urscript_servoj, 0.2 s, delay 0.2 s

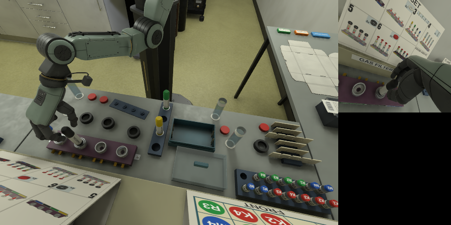R joints 88 31 80 7 -73 -10, 144 -694 148, 1 -2 -100, 20 -98 2, 37, tips 19 28 149, 31 84 150, 8 84 150, -13 49 76. Torso joints 755. Base. Camera 572 -648 622, -38 43 -82, 73 68 2
servoj([1.5410, 0.5381, 1.3933, 0.1198, -1.2751, -0.1682])
rq_move(174)
set_thumb([0.019, 0.028, 0.149])
set_index([0.031, 0.084, 0.150])
set_middle([0.008, 0.084, 0.150])
set_ring([-0.013, 0.049, 0.076])
set_torso([0.755])
set_base([0.000, 0.000, 0.0000])

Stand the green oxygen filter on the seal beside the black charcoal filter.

servoj([1.5125, 0.4999, 1.6139, 0.0758, -1.4483, -0.0915])
rq_move(173)
set_index([0.030, 0.084, 0.150])
set_ring([-0.013, 0.048, 0.079])
set_base([0.000, 0.000, 0.0003])
